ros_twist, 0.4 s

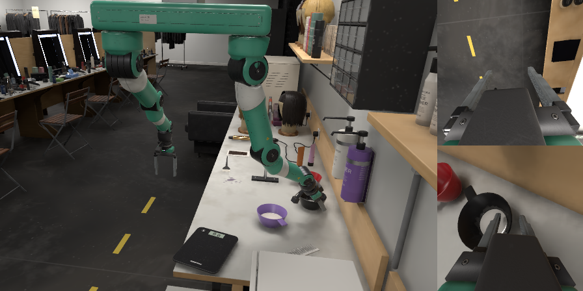R 293 -534 35, 49 -43 -76, -83 -49 -27, 42. L 420 200 60, 0 0 -100, 0 -100 0, 80. Base. Camera -1072 -260 782, 93 12 -35, 14 -99 3

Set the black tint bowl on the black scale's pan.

right_twist: {linear: {x: 0.000, y: 0.000, z: 0.000}, angular: {x: 0.00, y: 0.00, z: 0.00}}
right_gripper: {position: 0.000}
left_twist: {linear: {x: 0.000, y: 0.000, z: 0.000}, angular: {x: 0.00, y: 0.00, z: 0.00}}
left_gripper: {position: 0.080}
cmd_vel: {linear: {x: 0.000, y: 0.000}, angular: {z: 0.000}}
